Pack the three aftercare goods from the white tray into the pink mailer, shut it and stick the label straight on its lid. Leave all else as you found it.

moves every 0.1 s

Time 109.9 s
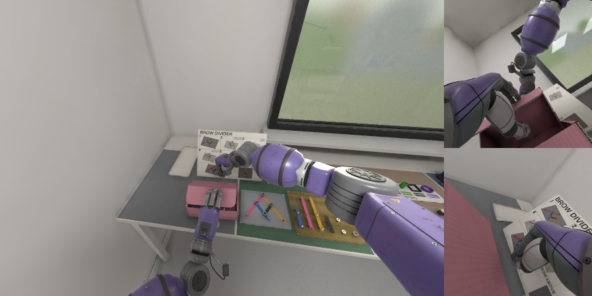C540 R501633363498600502436497577000t514542624i521551626m504550625r487551621e568566293 L497626325520535592493594466054t515487624i521419625m504418625r488418622e429609230

R500502500 L500502500
R499503499 L499503499
R498505497 L499504497
R498506495500499501500 L498504495499500500500
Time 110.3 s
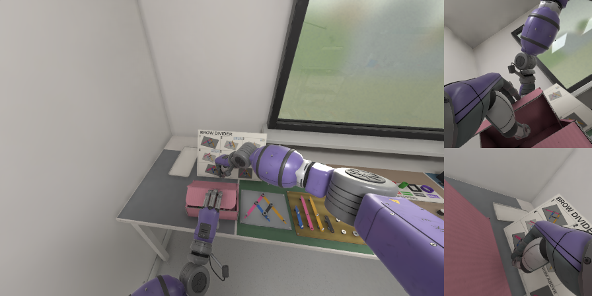C540 R500634363498600502436497577000t514542623i521551626m504550625r487551621e567567292 L497627325520535592493594466054t515487624i521418626m504419625r488418622e429609230

R498508494 L498504493
R498508494 L498504492499499500500
R498507494 L499504494
R498505496 L499503496499500500500
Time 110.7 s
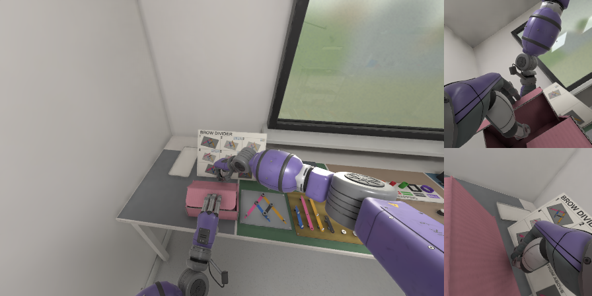C540 R499637360497600502436497576000t514542623i521551626m504550625r487551621e568569291 L496628321519536591493593465053t515487624i521418626m504420625r488418622e428608228

R499503498 L499502498499500500500
Lm500503500
Lm500502500
Rt502511496i499492497m501498498
Rt503518493i499488495m501495497
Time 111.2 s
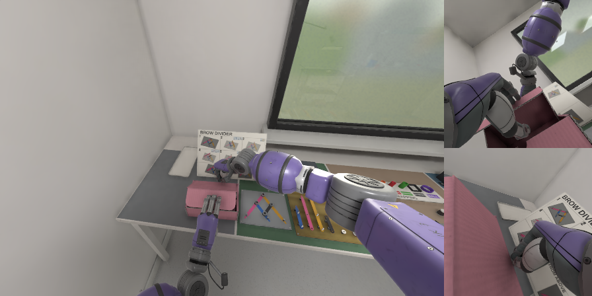C540 R499638360497600502436497576000t514544623i521551625m504550625r487551621e568569291 L496629321519537591493593464053t515487624i521418626m504420625r488418622e428608227

Rt503519492i499487495 L500501501499500500500m500501500
Rt502510497i499493498m500497499 L500502502497501501500
R500500499500501500500t501505498i498495498m500498499 L500502504494501501500
R500499497t501507498i497495498r500498500 L499503506490500502500
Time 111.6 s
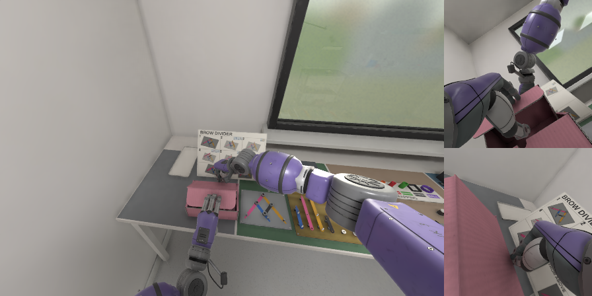C540 R499638359497600502436496577000t513544623i522550626m504551625r487551621e568569291 L496629322519542589491591459054t515487624i521418626m504419625r488418622e427608227

R501497495t502507498r500499500 L499502506488500503500
R501495493r500498500 L500502505486500503500
R500492490r500501500 L500501504487500502500m499501500
R499491489 L500501503489500502500
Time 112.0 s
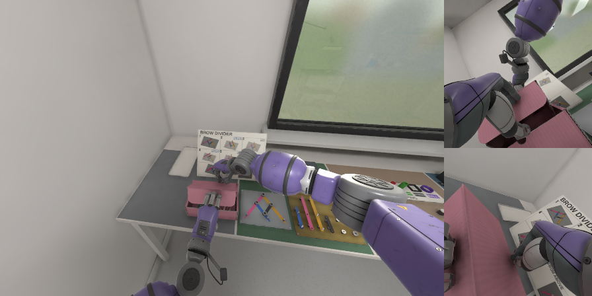C540 R499635357497600503436496577000t513544623i521550625m504551625r487550621e571569290 L496630323517557581488582445053t515487624i521418626m504420625r488418622e429609222

R499491489t503508498i499494498m500496499 L499502503491500502500
R499492489t503509497 L500503503492500502500m500499501
R499493490i499494497m500496498 L500503502493500501500e505501497
R499496492t503507498i499494498 L500503501495500501500m500498501
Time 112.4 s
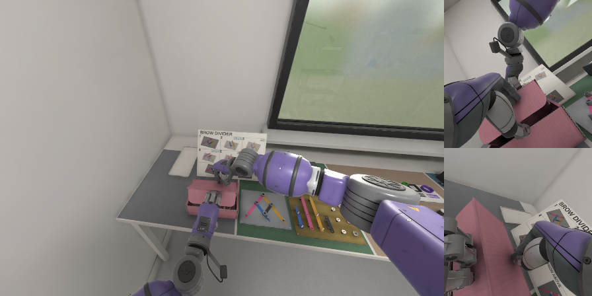C540 R499631352498600503436496577000t513545623i521551626m504551626r487551621e575568289 L496631323516566574486575436053t515487624i521419626m504421625r488418622e431609219

Rt503509497i499493497 L500502502497500501500
R499500498t504513495i499490496m501494497 L500502502m500497501
Rt504511496m501495498
R500501500t504513494i499489495m501494497 Lm501496501
hold
Rt504514494 L500502503499500500500m501495501
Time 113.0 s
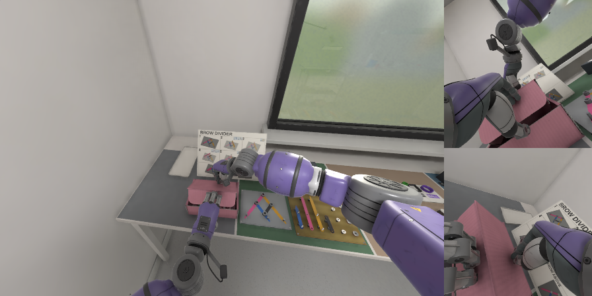C540 R499631351497600502436496577000t513547623i521552626m504552626r487551621e575568289 L496631322516567572485574434053t515487624i521419626m504420625r488418622e431609219

Rt504517492i498486494m500493496
L499502504498500500500i500500499m500495501
Ri499486494 L499502505497500501500
L499502505
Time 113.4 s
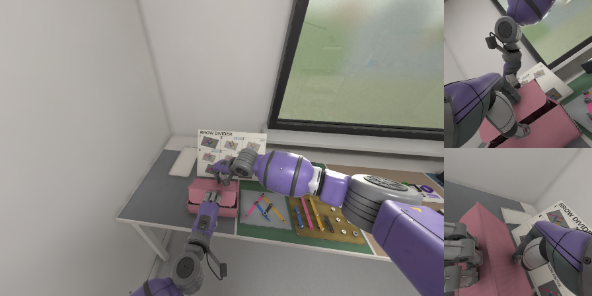C540 R499631351497600503436496577000t512547622i519553626m503551625r487551621e575568289 L496632323516569571485572433053t515487624i521419625m505420625r488418622e431609220

L500502504498500500500i500500501
Li500500501m499495502
Rt504516493 L499501503m499494502
hold
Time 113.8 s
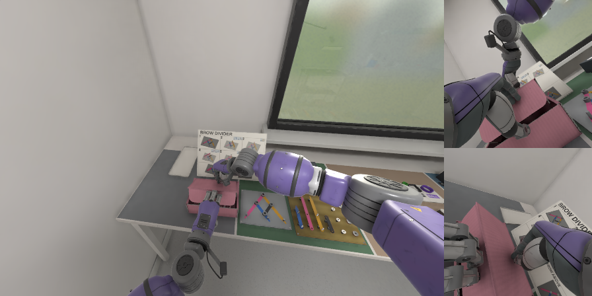C540 R499630351497600503436496577000t513548622i521552626m503551625r487551621e575568289 L496632323516570570485572432053t515487624i521419626m504420625r487419622e430609221

hold
hold
R500503498 L499502503499500501500i500499500m499493501
R501504498500500500500t503508497i499490496m501495498 L499503503
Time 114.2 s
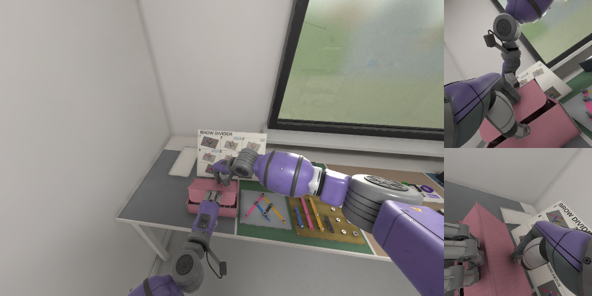C540 R499630351497600503437496577000t513548622i521553626m503551625r487551621e576568289 L495632324516570569484571431053t515487624i521419626m504420625r487418622e430609221

R501506497t502499500i500495499m501498500 L499505503498500500500
R502507496t502498500i500496499 L499508503497500500500
R501509496499500500500i500496499 L499510502496500501500m500493501
R501511496t502505498i499492497m500496498 L500511501495500502500
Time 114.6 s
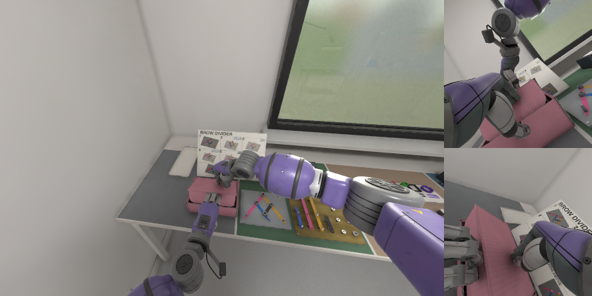C540 R499632351497600503437495577000t513546622i521552626m504552626r487551621e576569289 L495636323515573566484568429053t515487624i521419626m504420625r487418622e430609221

R501512497t504515494i499487495m501493497 L500512500494500502500
R501513498499500499500t504517493i499486494m501493496 L499512498493500501500m500491501
R500514498t504515495i498489495 L498511497493500501500m500491502
R500514498t503508497i497493497m500496497 L498509496494500502500m500491501
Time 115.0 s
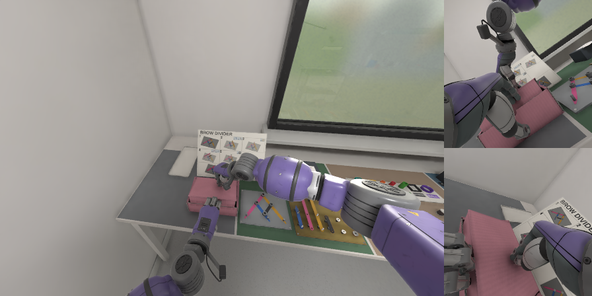C540 R499635351497600503437496578000t513547623i522550626m504551626r487551621e575570288 L495641320514579560483561423054t515487624i521418626m504418626r487418622e429609222

R501514498t503505498i498496498m500497498 L499504494495500502500
R501512500t504512495i499490496m501494497 L499499491495500501500
R501509501t505517493i499487495m501493497 L499497489m500504499
R501507501m501493497 L499495490498500500500m500506499
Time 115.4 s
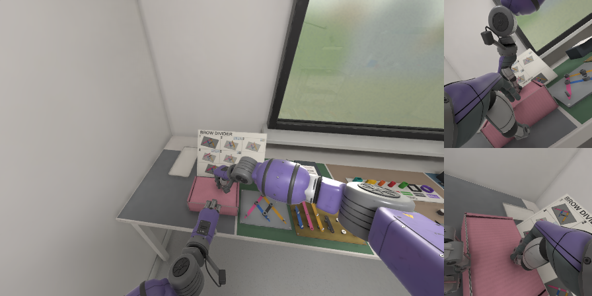C540 R499638351497600503437496577000t513548622i523550625m504550625r487551621e574572288 L495640316513582555482557420057t515487624i521418626m504414626r487418622e427608221

R501506501t504515494i498489495m501494497 L499495492m500506499
R502507501t502500500i498498499m501499500 L499497495
Rt501496501i499501500m500501501 L500498498
Rt501498500i499500500m499500501 Lm500501500
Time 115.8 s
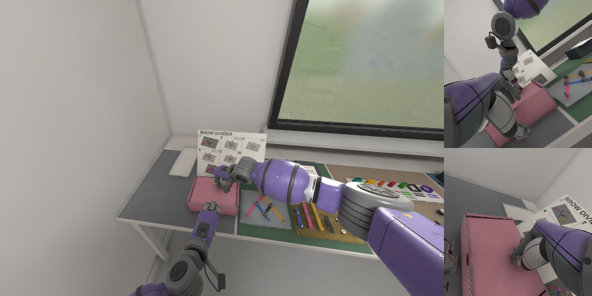C540 R499638351497600503437496577000t513546623i522550625m504550625r487551621e574572288 L494639314513583555482556419055t515487624i521418626m504418625r487418622e426607220

Rt501500499
Rt502508497i499495498m500498500
Rt503516493i499490496m500496498
Rt504518492i498489495m501495498
L500501501
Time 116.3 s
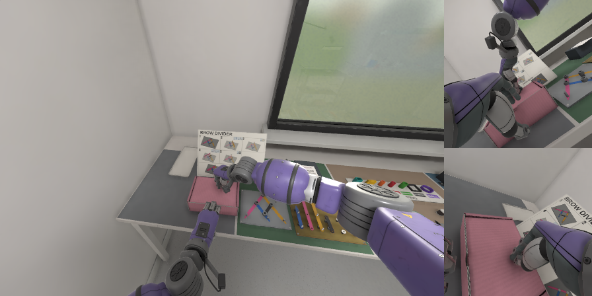C540 R499638351497600503437495577000t513547622i523549625m503549624r487551621e574572288 L494639314513583555482556419054t515487624i521418626m504419625r487418622e426607220

Rt504516493
L500500501
Rt503512495i498492496m500496498
Rt502503499i499497499m500499500
Rt501498501i499500501m500501501
R502505500t501498500m500501501
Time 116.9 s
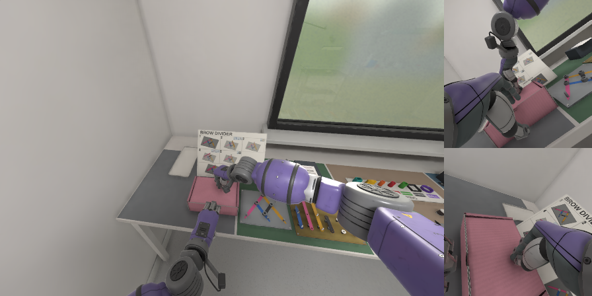C540 R499638351497600503437496577000t513546622i522549625m503550625r487551621e574572288 L494639315513583555482556419054t515487624i521418626m504419625r487418622e426607220

R502501500i500501500
R506496503500501502500t500498500m499501501
R515489508501501505500t500500499i501500500e515491498
R525484513502500508500
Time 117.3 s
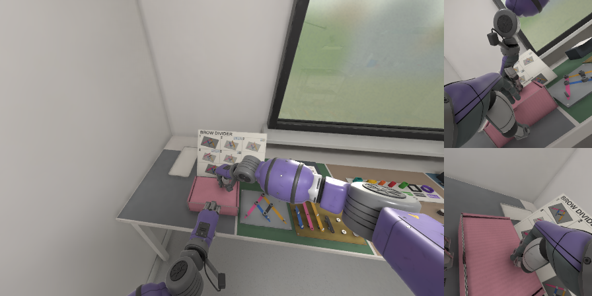C540 R502636352494600504438494578000t512544622i522549625m502551626r487551621e577570287 L494639314513583555482556419054t515487624i521418626m504419625r487418622e426607219

R537485517503501511500t501500500i501502501
R546489519505502513500t501499500i501503501m500501500
R550491519507503512500t500495501i501506501m500503500r500503500
R552494517508505511500t500490501i501507501m500506500r500506500
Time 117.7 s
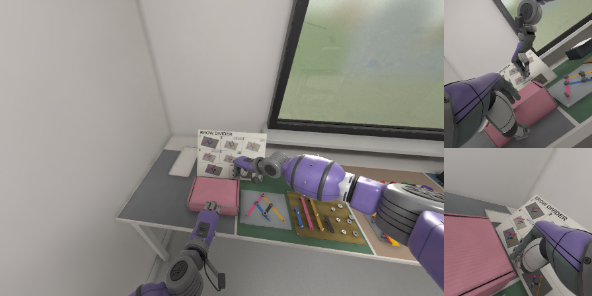C540 R519631360478597511442478578000t513544622i524552626m502552626r487552621e590567282 L494639315513583555482556419054t515487624i521418626m504419625r487418622e426607220

R551498513509506510500t500487501i500512501m500510500r500509500
R552501510511507508500t500492501i500507500m501506500r500506500 L500500501500500501500
R552503508512509507500t501492501i499508500m501507500r500507500 L500499502499501502500
R552505504513511506500t501496501i498504499r500505500 L500497504497503503500
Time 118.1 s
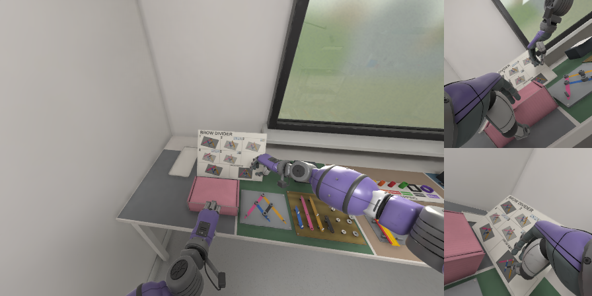C540 R541630366467590529455459579015t513532623i524562626m503561626r487560621e598572271 L494639315512583554481556419054t515487624i521418626m504419625r487418622e425607221

R549507500513512504500t501495500i498506499m500506500r500507500 L500493508495505505500
R548507497513513502500t501496500m500504500 L499489514493508507500t500498500i500501500r500502500
R546506495513513502500 L499488519491510508500t501491500i500505500m500503500
R544505493513513501500t501499501 L498487521490511509500t500495500m500505500r500505500
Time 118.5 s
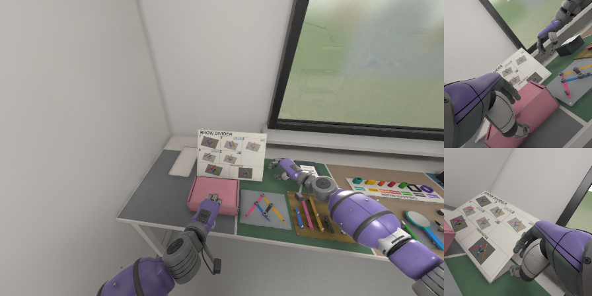C540 R563632366471581551472442576025t514527624i522567625m503567626r487567621e597587254 L494635320509589545467545417051t515485624i521420626m504419625r488420622e419605235

R544504490512514501500i499499500m501500500 L497487522490512509500t500496500i500505500m500505500r500505500e482480553
R542501487511515500500 L497488523491513509500t499494500i500509500m500508500r500510500
R543498485511516500500 L496490525491514508500t500490500i500513500m500512500r500512500
R542495484510516499500 L494493525491514506500t500497500i500506500m500505500r500505500
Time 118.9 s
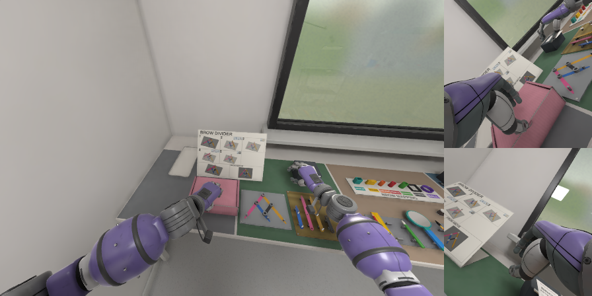C540 R580632362482572567486431571025t515526624i521567625m504567626r487567621e588599240 L493630328504594533449530420037t515479624i521428626m504427625r487427622e413595256

R542493482510516499500e478516477 L492495526491515505500t500497500i500506500m500505500r500505500
R540490481509516499500e478514481 L490496527491515505500t500497500i500506500m500505500r500505500
R535489483508516499500e476513485 L487498527491515504500m500505500
R527491486506514499500e478510491 L483500528491516503500t500496500i500507500m500505500r500505500
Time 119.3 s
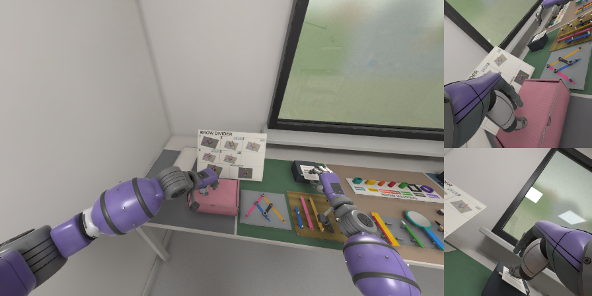C540 R600627354502561579503421561025t515527624i521566625m504567626r487567621e579606232 L488629341501598518428513432021t515473624i521438626m504436625r487436622e410583271

R518494490504509499500 L477500529492516502500t500495500i500507500m500505500r500505500
R510496495503505499500 L474500528492515502500i500507500m500505500r500505500
L473500525493514502500t500495500i500507499m500505500r500506500
R500500500500501500500 L477499520494512501500t500495500i500506499m500505500r500506500
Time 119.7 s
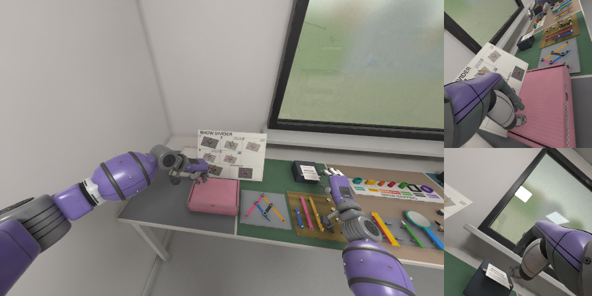C540 R606625351510557581508418557025t515527624i521566625m504567626r487567621e574608231 L477629352500600506414504449009t515468624i521446626m504441625r487442622e411573281

L482499515496509501500t500495500m500505500r500506500
L490500508498506500500t500495500m500505500r500505500
L496500503499502500500t500495500m500505500
Lt500495500
